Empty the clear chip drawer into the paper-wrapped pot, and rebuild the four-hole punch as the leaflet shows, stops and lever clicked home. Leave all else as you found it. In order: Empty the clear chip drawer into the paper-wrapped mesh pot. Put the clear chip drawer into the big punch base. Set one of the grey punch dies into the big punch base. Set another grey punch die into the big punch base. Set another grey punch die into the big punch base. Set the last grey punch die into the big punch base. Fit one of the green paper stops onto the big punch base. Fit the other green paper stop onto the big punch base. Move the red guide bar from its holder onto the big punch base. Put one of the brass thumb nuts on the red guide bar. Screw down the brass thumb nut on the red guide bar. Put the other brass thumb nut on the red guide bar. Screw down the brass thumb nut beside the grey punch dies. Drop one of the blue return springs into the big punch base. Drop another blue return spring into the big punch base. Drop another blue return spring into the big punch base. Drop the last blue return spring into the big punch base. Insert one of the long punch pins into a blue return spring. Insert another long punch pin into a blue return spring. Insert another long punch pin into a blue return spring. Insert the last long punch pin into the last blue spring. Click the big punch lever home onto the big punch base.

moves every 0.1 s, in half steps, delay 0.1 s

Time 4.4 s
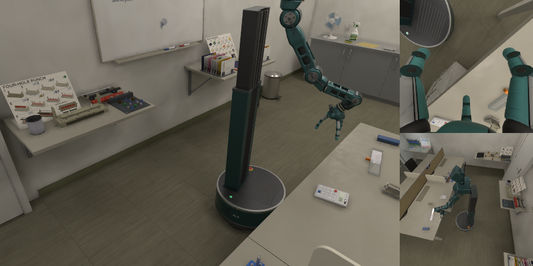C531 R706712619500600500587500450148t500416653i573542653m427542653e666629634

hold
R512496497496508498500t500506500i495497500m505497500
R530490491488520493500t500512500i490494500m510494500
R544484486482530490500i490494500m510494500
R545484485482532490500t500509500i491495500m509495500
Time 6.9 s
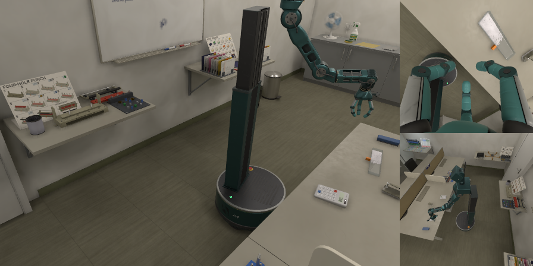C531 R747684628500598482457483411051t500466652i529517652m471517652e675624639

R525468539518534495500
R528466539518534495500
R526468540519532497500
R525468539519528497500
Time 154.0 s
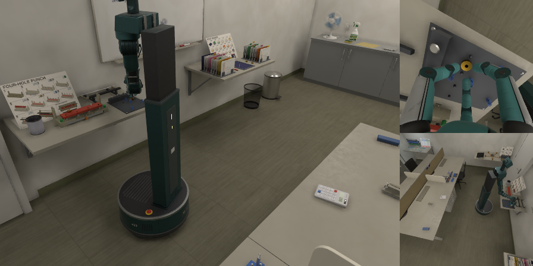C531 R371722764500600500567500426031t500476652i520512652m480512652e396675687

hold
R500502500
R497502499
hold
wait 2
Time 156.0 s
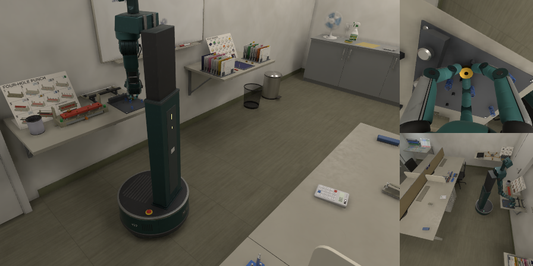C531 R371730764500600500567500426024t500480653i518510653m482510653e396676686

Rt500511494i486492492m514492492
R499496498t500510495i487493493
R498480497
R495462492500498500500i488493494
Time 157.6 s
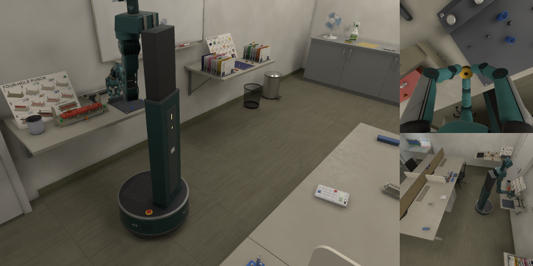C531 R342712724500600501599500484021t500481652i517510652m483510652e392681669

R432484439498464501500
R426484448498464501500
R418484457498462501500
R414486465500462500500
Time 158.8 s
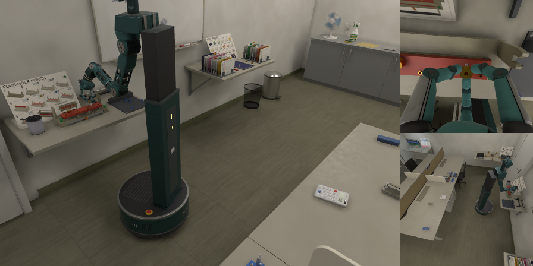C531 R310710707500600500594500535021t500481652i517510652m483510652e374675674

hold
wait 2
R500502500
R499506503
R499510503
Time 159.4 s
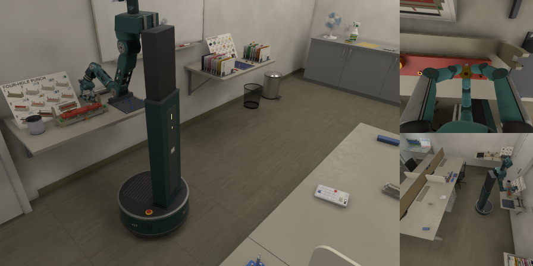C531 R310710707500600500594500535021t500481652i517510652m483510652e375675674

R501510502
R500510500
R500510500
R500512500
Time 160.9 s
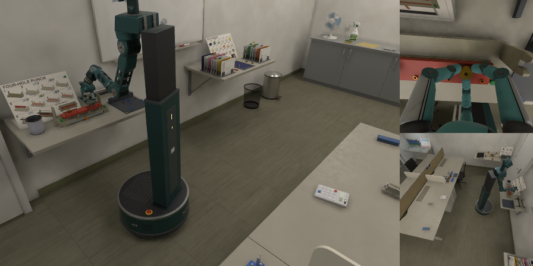C531 R310715707500600500594500535026t500479652i518511652m481511652e375676673

Rt500497500
hold
Rt500498500i502501500m498501500
R502500496
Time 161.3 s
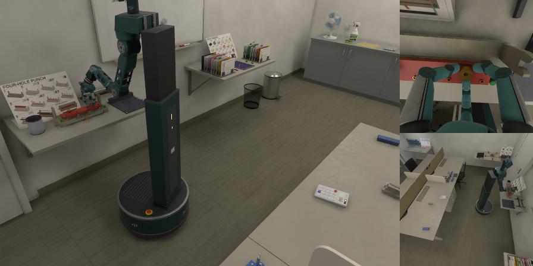C531 R310715707500600500594500535033t500475652i521512652m479512652e375676673

R516498485
R531496478
R534496497
R526498529
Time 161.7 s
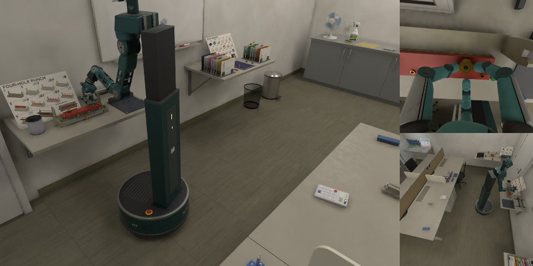C531 R315714705499600500594501535037t500471653i522513652m477513652e379678671

R501500547t500501500
R478502554t500506499
R458504546t500512498
R451502520t500512497
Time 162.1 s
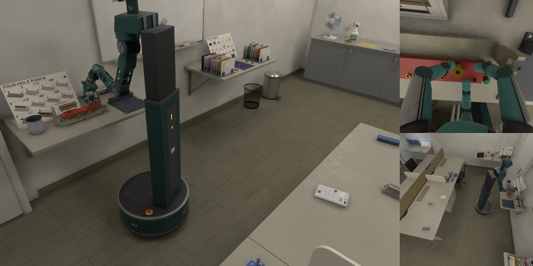C531 R310715713500600500594500535035t500474653i522513652m477513652e375675676

R452498484t500504499
R459496455t500499500
R472500437m508495498
R494502442m513493497
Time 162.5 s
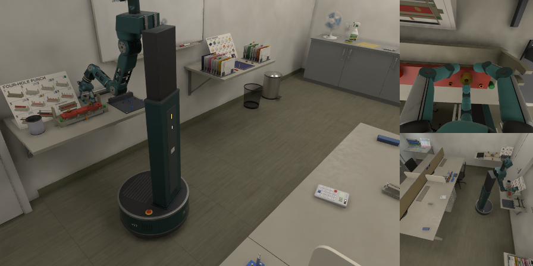C531 R305714707500600500594500535039t500475652i522513652m472516654e372674674

R527502457
R550500478m502499500
R564502497m499501500
R565504513i489494497
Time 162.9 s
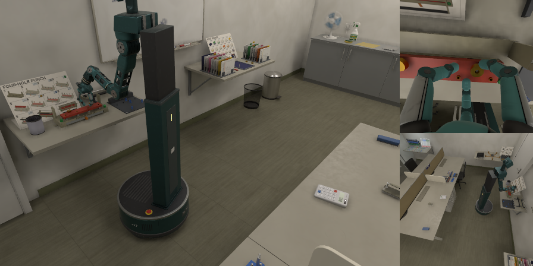C531 R313714703499600500594500535039t500474652i528516654m478513652e378678670

R539500535i488493497
R512500552i495497499
R482502557i500500501
R462502560i502501501
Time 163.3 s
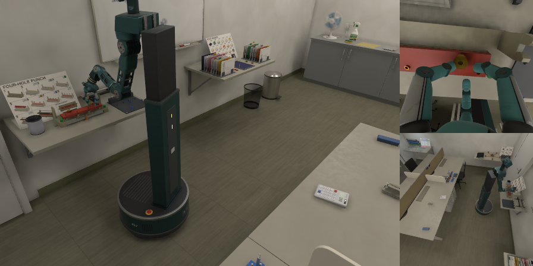C531 R315714708499600499593501537041t500464655i521512652m477513652e378677673

R454502539t500512497
R451500505t500508498
R456496471t500502500
R463496445t500499501
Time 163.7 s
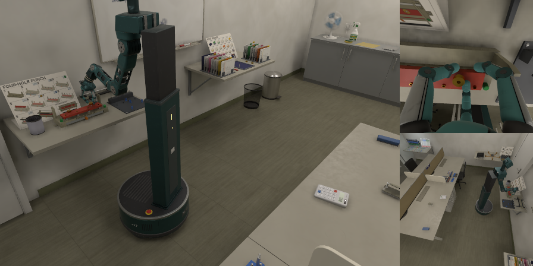C531 R308715713501600500594499535041t500476652i523513653m468518654e372673677

R477500434m510494498
R505502445m512493497
R537502465t500499500m505497499
R557500485m501500500
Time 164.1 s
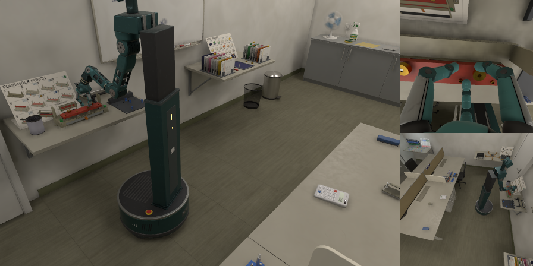C531 R306714702498600502593501536039t500474653i529517654m479512652e375676671

R570504505i493496498
R558502520i487493497
R527500542i490494497m499501500
R498502553i498499499
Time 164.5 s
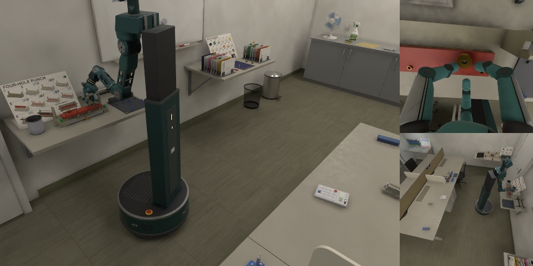C531 R317714705499600499593501536036t500471653i522512652m478513652e380678671

R471502559t500503499
R457500556t500508498i502501501
R452502526t500512497
R451498491t500505498
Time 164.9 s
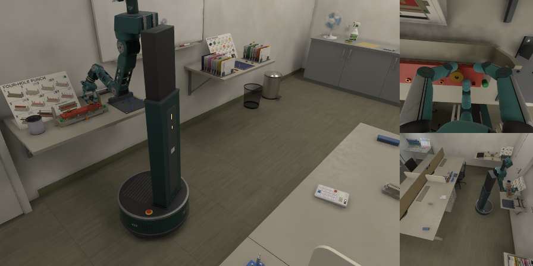C531 R309715714500600500594500535036t500474653i522513652m476514653e373674677

R460498459t500501500
R466498436t500498501m506497499
R486500438t500498501m512493497
R519502452m510494497
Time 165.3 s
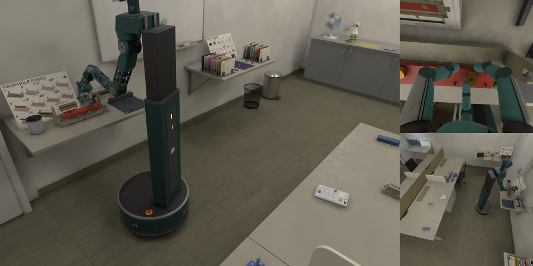C531 R304715704500600501594500535037t500474653i523513653m476514653e372675673

R548502474m502499499
R564502492
R569504511i491495497m498501501
R547500529i487493496
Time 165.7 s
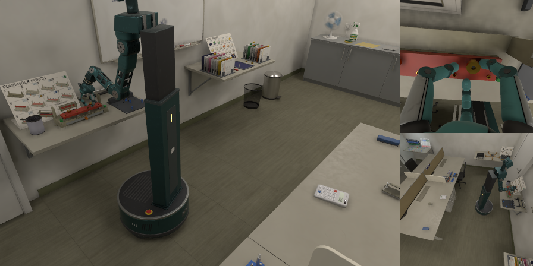C531 R314715703499600500594500535038t500474653i526515654m478513652e379678669

R514500548i494497498
R488502555i499500500
R464502559
R455502548t500511497
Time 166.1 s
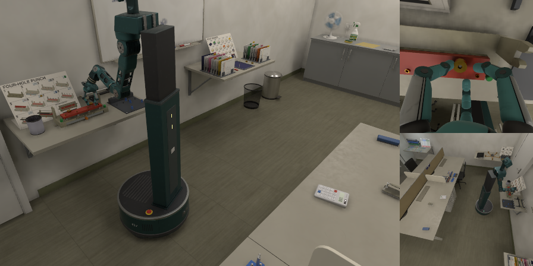C531 R312715712500600500593500536037t500470654i522513652m477513653e376676675

R453500511t500510497i501501500
R454498477t500502499
R462498448t500499500
R471498433m508495498
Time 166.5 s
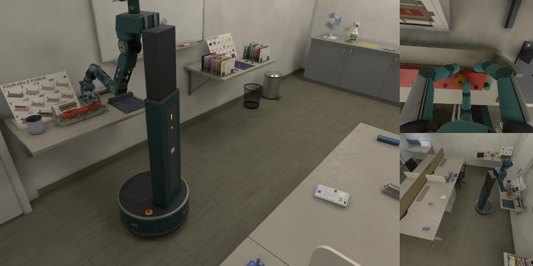C531 R306715710500600500594500535042t500475652i523513652m467519655e372673676

R498500442m513493496
R531502459m506496498
R554500484m501499499
R569504501i495497499m499501501
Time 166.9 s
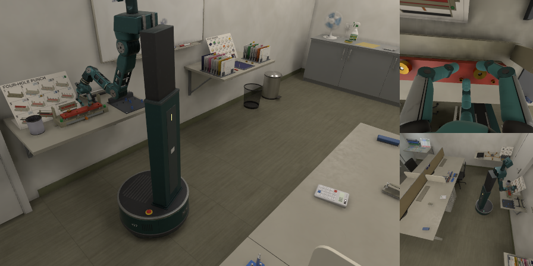C531 R308714702499600501593501536042t500474652i532519655m479512652e376677670

R561504518i488493498
R535500537i489494497
R502500551i497498499
R480502558i501500500
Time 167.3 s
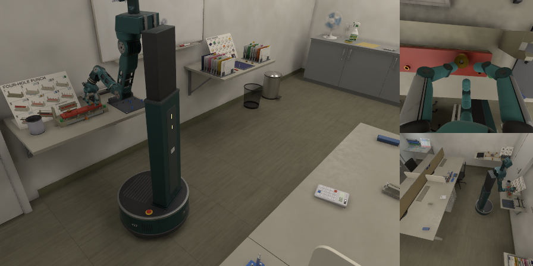C531 R315715707499600499593501537040t500465654i521512652m477513653e379678672

R460500556t500507499
R453502535t500512498
R450500496
R456498464t500501500
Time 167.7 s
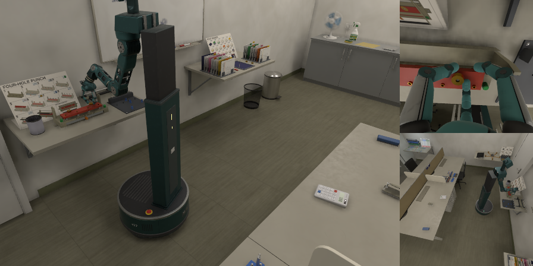C531 R308715714501600500594499535040t500476652i522513652m470517654e372673677

R466498439t500498500m505497498
R481500436m512493497
R514504451m512493496
R542502469m503498499
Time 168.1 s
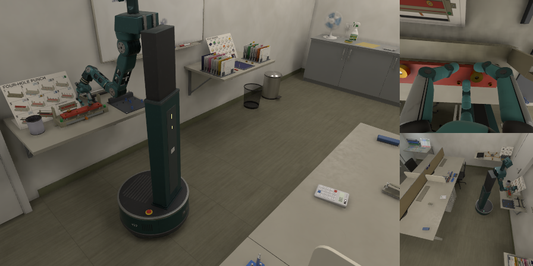C531 R305715702499600501593501535037t500474652i526515654m479512652e374676672

R558500494m499500500
R564504507i493496498
R540502507i488493497
hold
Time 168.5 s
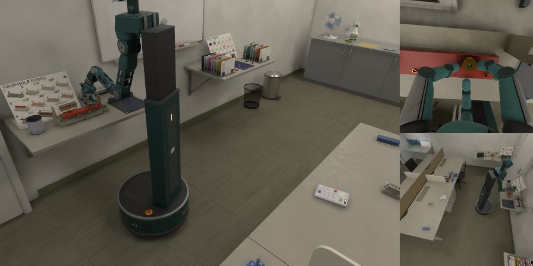C531 R315715703499600500594501535036t500474652i524514653m478513652e380678670

Ri498499499
hold
Ri501501500
hold
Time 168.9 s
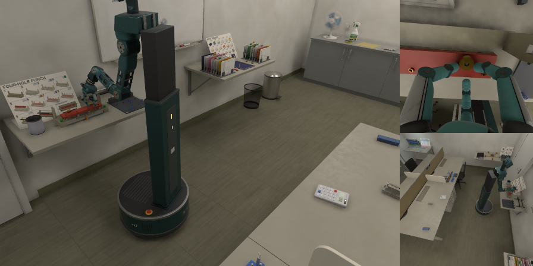C531 R314715704500600500594500535035t500474652i522513652m478513652e380678670

hold
R500500500
hold
R501500502
